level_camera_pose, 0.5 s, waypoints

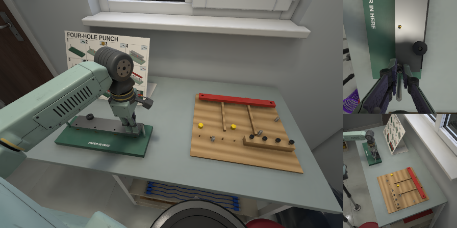R -140 426 337, 0 100 0, 16 0 99, 10. Base. Camera 505, 0 73 69, 100 0 0
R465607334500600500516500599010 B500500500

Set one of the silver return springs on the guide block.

R465607334500600500516500599008
